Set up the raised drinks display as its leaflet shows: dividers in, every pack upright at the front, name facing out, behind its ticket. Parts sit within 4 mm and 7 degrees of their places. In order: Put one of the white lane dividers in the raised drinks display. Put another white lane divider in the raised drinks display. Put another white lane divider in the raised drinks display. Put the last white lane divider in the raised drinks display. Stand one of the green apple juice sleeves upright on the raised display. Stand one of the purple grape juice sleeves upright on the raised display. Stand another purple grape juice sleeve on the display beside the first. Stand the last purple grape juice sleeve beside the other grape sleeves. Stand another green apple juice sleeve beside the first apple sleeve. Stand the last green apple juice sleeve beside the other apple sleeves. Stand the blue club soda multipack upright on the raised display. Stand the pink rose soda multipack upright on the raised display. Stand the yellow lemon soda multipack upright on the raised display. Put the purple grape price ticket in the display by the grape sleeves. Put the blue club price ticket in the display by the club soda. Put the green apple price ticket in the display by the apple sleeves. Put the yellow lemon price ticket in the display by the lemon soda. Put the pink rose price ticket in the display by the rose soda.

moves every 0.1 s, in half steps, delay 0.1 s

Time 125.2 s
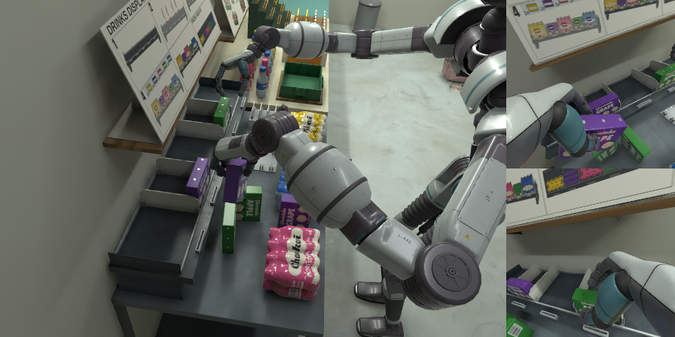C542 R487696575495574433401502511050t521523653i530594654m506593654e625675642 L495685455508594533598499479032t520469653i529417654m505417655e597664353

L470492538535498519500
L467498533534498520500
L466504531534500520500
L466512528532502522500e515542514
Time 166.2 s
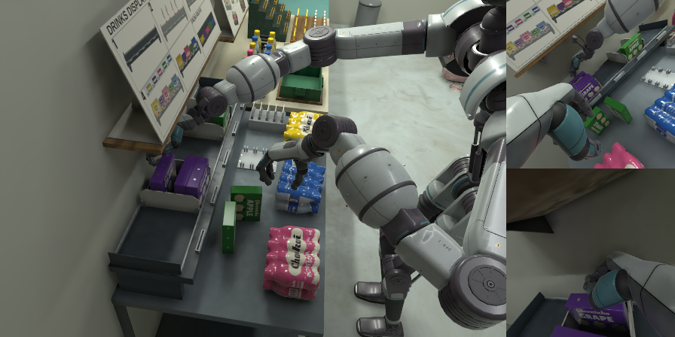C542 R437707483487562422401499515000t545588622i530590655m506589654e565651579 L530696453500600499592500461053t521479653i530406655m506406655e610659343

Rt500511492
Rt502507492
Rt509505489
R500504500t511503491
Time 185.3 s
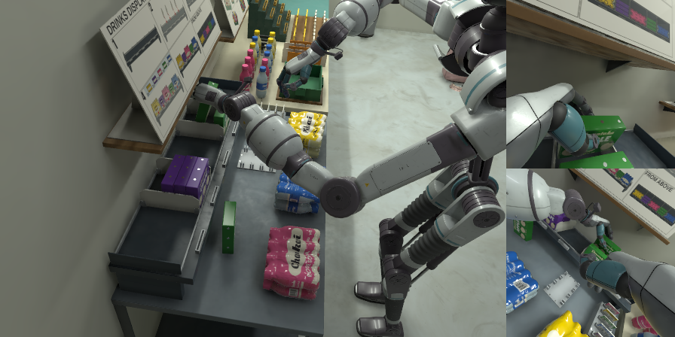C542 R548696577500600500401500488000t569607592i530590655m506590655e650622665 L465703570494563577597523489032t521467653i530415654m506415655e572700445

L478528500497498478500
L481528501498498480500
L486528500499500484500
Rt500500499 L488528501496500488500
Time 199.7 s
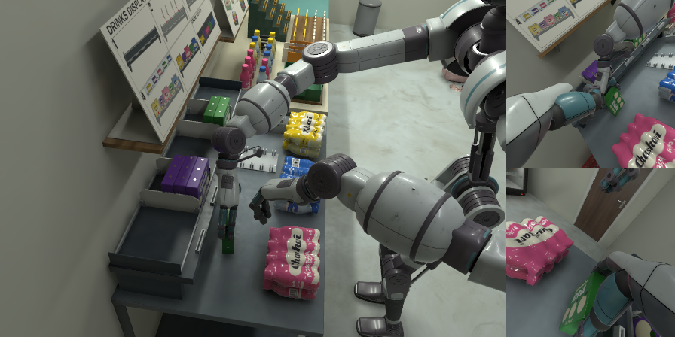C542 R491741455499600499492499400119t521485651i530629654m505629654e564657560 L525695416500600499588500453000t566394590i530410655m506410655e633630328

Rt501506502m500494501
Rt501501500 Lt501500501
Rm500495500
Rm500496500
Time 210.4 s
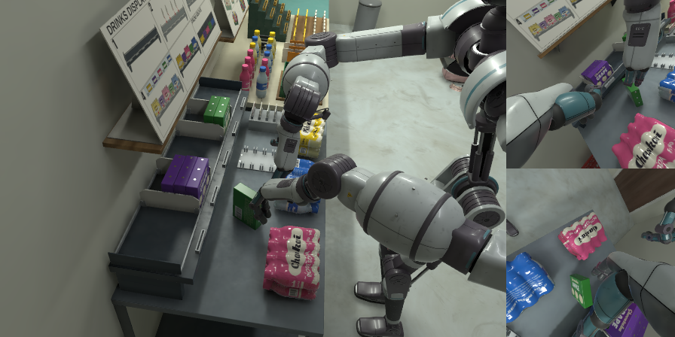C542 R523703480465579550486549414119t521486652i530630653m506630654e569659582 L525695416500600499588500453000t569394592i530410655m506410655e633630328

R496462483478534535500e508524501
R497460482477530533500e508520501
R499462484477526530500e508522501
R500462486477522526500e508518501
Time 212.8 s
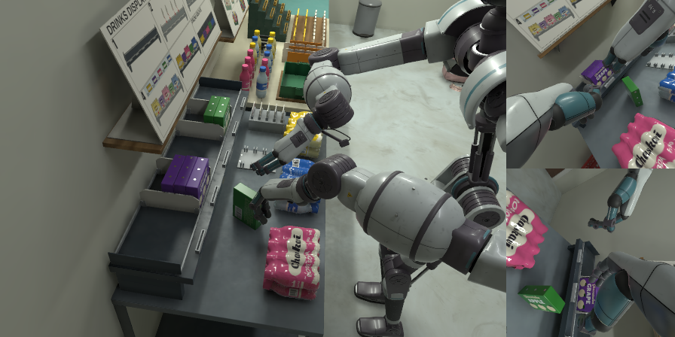C542 R519697473450578539438500422068t522514653i530601655m506602654e575673584 L525695416500600499588500453000t567394590i530410655m506410655e633629328

R491544501t500506500i500496500m500498500e511518505
R490542500498500501500t500498500m499500500 Lt501499501
R490540500t500499500i500498500m500498500
R490542500t500503500
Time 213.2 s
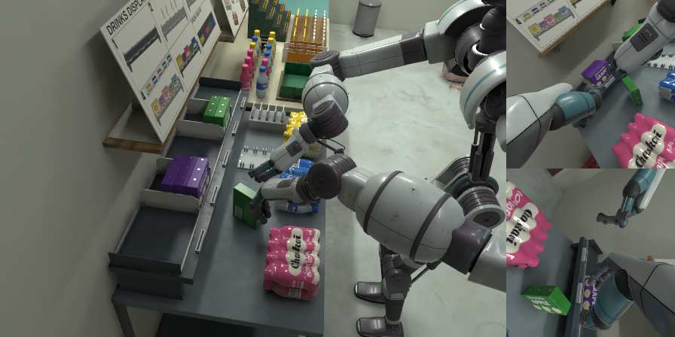C542 R517706473451578539438500422060t522517653i530597655m506597654e577677584 L525695416500600499588500453000t568393592i530410655m506410655e633629328

R490542500t500512499i500492499m500497499
R490542500t500501500i500499500m500499500 Lt501500500
R490538502t499500500
R491536501t500497501e507510503
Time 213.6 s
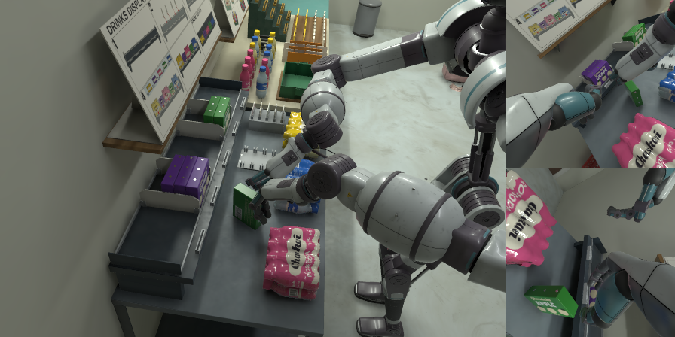C542 R515715473451578539438500422051t521522653i530593655m506594654e580681584 L525695416500600499588500453000t569393592i530410655m506410655e633630328

R494534502e506508501
R496530501e507510500
R496528501e507510500
R496526501
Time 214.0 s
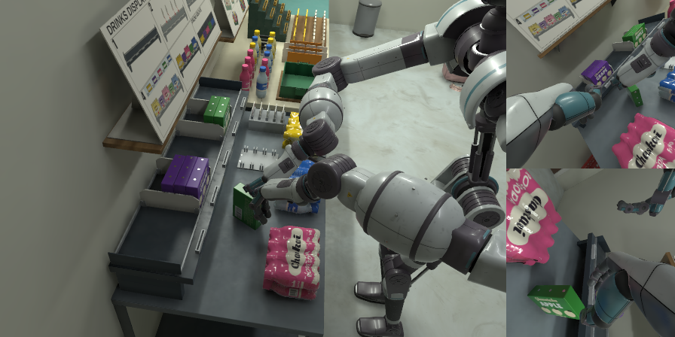C542 R513722474450578539438500422052t521522654i530594655m506594654e581682584 L525695416500600499588500453000t569393592i530410655m506410655e633629328

R497524500
R499518498
R500516500
R500514500
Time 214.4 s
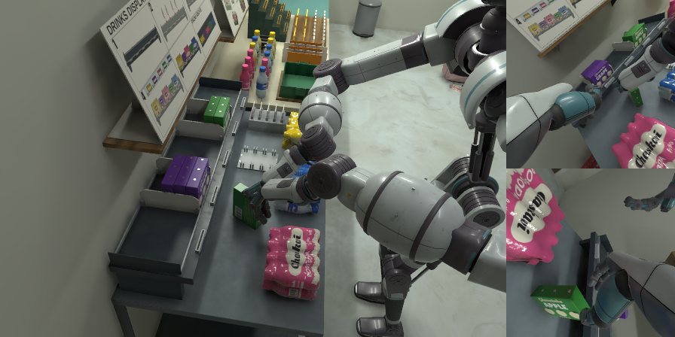C542 R513726473450578539438500422052t521522654i530594655m506594654e582684584 L525695416500600499588500453000t569393592i530410655m506410655e633630328

R500510500
R500504500 Lt499500500
hold
hold
R501518502
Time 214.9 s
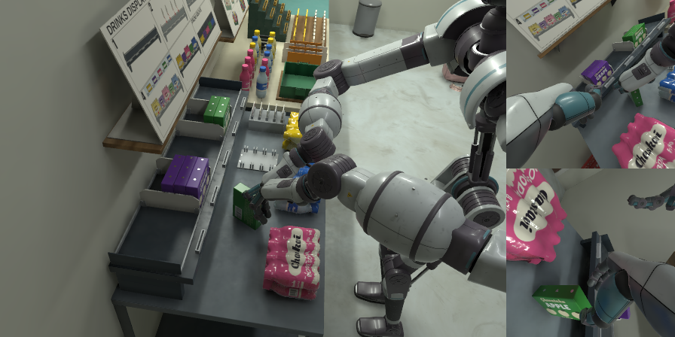C542 R513727474450578539438500422052t521522654i530594655m506594654e583685584 L525695416500600499588500453000t569393592i530410655m506410655e633630328

R500536503498500501500
R501556504e515520504
R500562503
R501566502 Lt500500499
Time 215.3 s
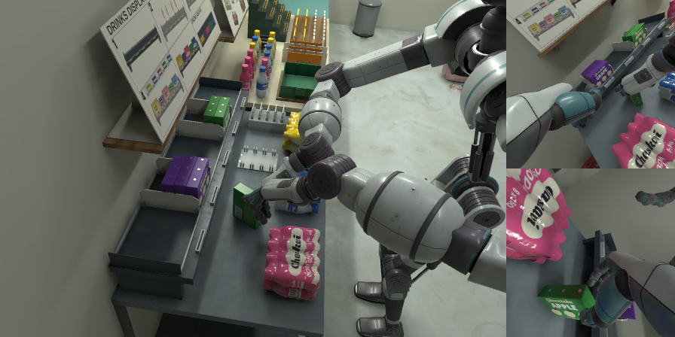C542 R513736474450578538438499422052t521522654i530594655m506594654e585689584 L525695416500600499588500453000t569393592i530410655m506410655e633630328

R502564499
R500552500 Lt499500499
R500538500
R500520500e503502500
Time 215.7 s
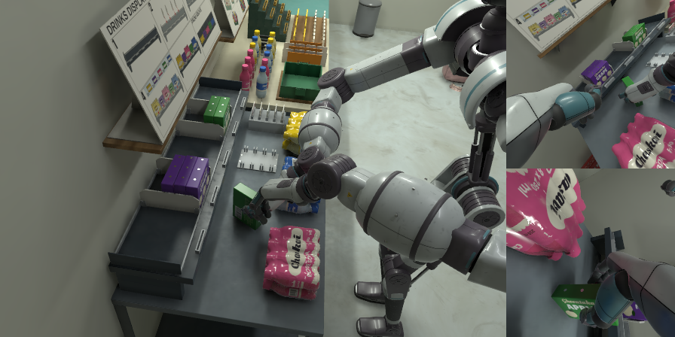C542 R513748474450578539438499422052t521522654i530594655m506594654e589694583 L525695416500600499588500453000t568393591i530410655m506410655e633630328

hold
hold
Lt499500500
Rt500503500i500498500m500499500
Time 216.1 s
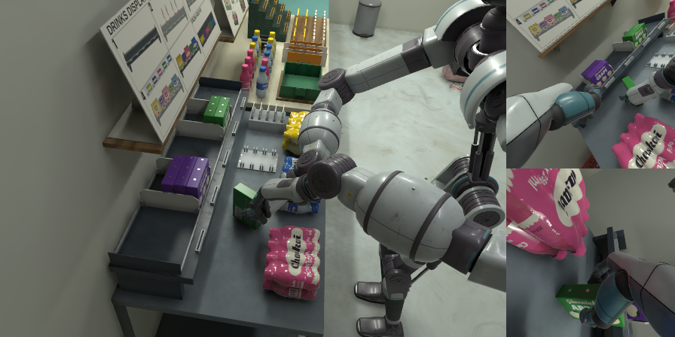C542 R513750474450578538438499422052t521522654i530594655m506594654e589694583 L525695416500600499588500453000t568393591i530410655m506410655e633630328

Rt500506500i500494500m500495500 Lt499501499
Rt500506500
Rt500506500i500494500m500495500 Lt499501499
Rt500505500i500494500m500495500
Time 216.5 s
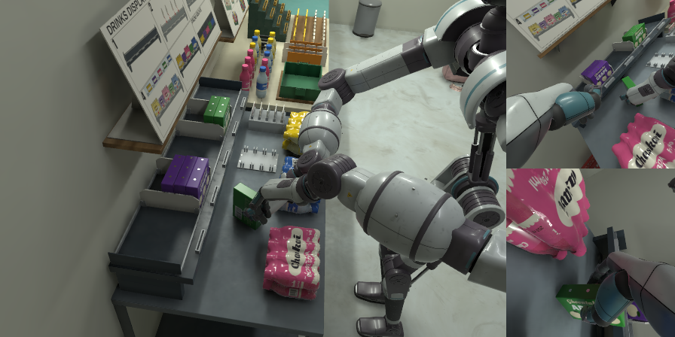C542 R513750474450578538438499422041t522528654i530588655m506589654e589694583 L525695416500600499588500453000t566394590i530410655m506410655e633630328

Rt500505500i500494500m500495500
Rt500505499i500499499m500495500 Lt501500501
Rt500502499i500497499m499500500 Lt502499502
Rt501515496i500489497m500497498
Rt502528492i500480495m500492497
Rt504537487i500474492m501488496 Lt501500501
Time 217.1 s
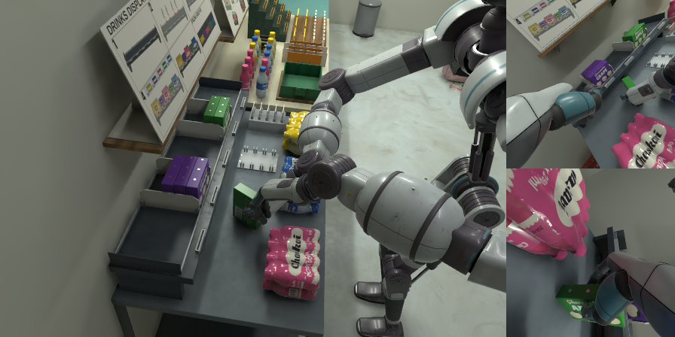C542 R513750474450578538438499422032t522532653i530584654m506585654e589694583 L525695416500600499588500453000t568393592i530410655m506410655e633630328

Lt501500500
hold
hold
Rm500488496
hold
hold
R502500499
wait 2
R502478499
R500454500499500498500
R496430505497502495500
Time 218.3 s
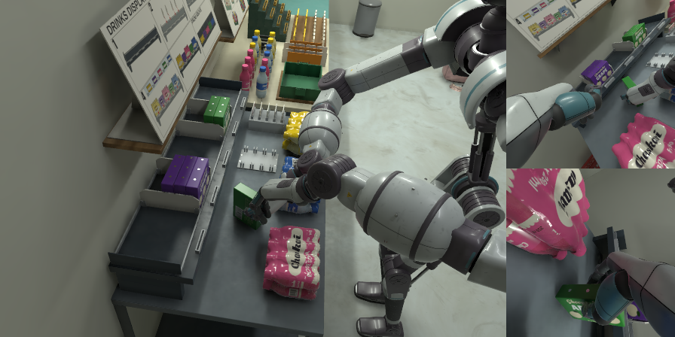C542 R513748474450578538438499422032t523533653i531584655m506585654e588693584 L525696416500600499588499453000t569393592i530410655m506410655e633629328

R494426516492504489500e482466523
R492428527485506481500e487464534
R487436538480510475500e494468541
R486440544478512472500e500472542
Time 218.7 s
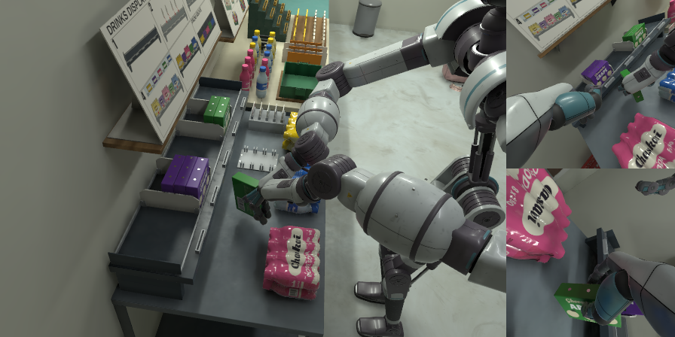C542 R512733478460586532435499424032t523533653i531584655m506585654e586686590 L525695416500600499588500453000t569393592i530410655m506410655e633629328

R484444547475514471500e504474544
R483442553476514473500e506474547
R482444559476514473500e510474549
R480444565474516474500e514478551
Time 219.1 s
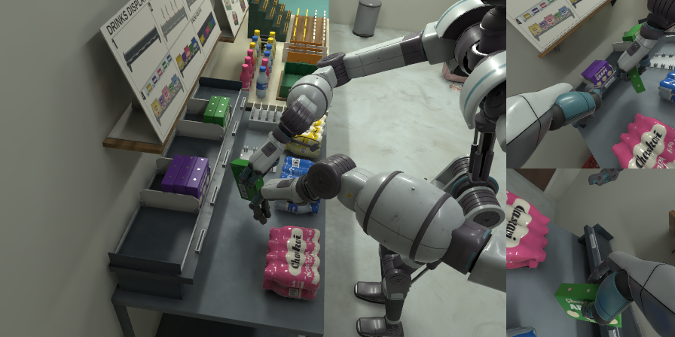C542 R510722488482596519428500430032t523533653i531584655m506585654e587681600 L525695416500600499588500453000t569393592i530410655m506410655e633629328

R479440571474518477500e517478552
R479442578474520477500e522480553
R478440584475520478500e526480555
R478440591475522481500e533482558
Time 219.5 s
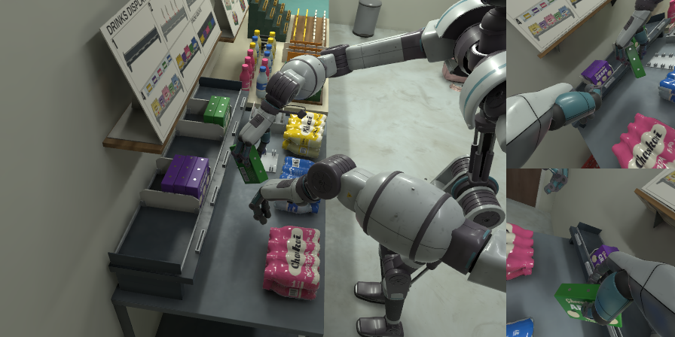C542 R507710502501600501420501440032t523533653i531584655m506585654e592676612 L525695416500600499588500453000t569393592i530410655m506410655e633629328

R479442595473524485500e540486560
R478442601472524488500e546488563 Lt499500500
R480446604473524492500e551490562
R481450606472524498500e558494562
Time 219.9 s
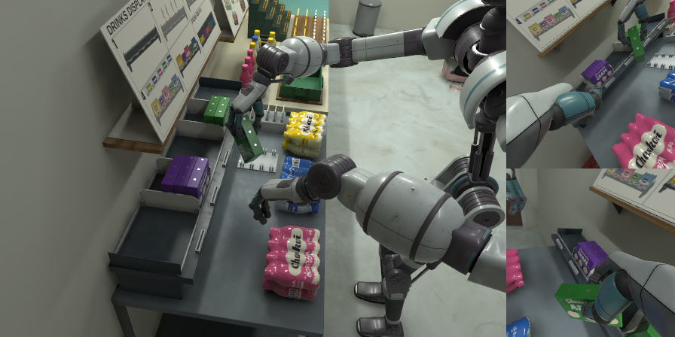C542 R502698522509597479411499454032t522533653i531584655m506585654e601674625 L525695416500600499588500453000t568393592i530410655m506410655e633629328

R480454604472526502500e564498560
R482458603474526508500e569502554
R485464598473524514500e574506551 Lt500500499
R488472591473522517500e576510547 Lt499500499
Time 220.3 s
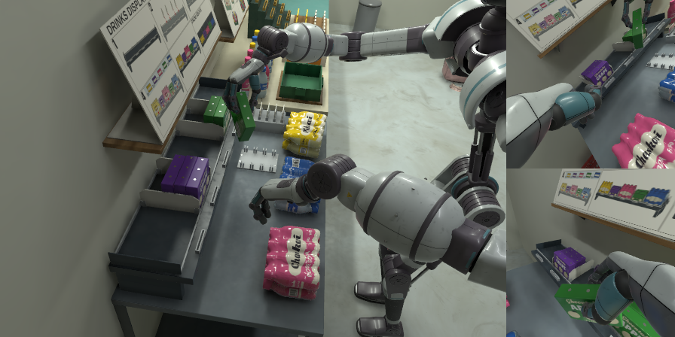C542 R498688543500591459405488473032t522533653i531584655m506585654e616674637 L525695416500600500588500453000t568393592i530410655m506410655e633629328

R490480583474522518500
R491484575474520523500
R492492569477518526500
R493502561477518526500
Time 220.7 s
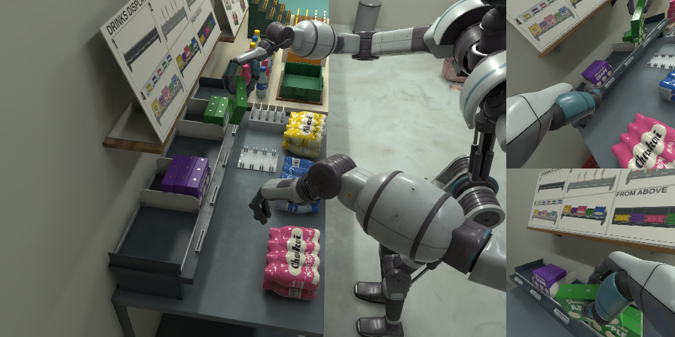C542 R495684560480580443405470491032t522533653i531584655m506585654e632678643 L525695416500600499588500453000t567393591i530410655m506410655e633629328

R495506552477516526500 Lt499500500
R497510541478512525500 Lt499500499
R498512533483510521500
R499510523488508518500
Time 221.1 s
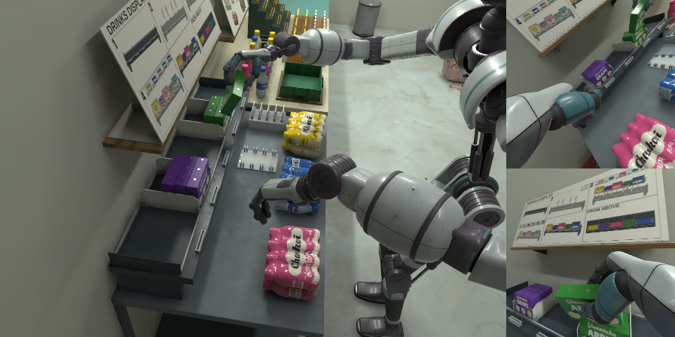C542 R493685570460565435412453507032t522533653i531584655m506585654e643684644 L525695416500600499588500453000t566393590i530410655m506410655e633629328

R500506517490506514500 Lt501500501
Lt502500502
R500500503
hold
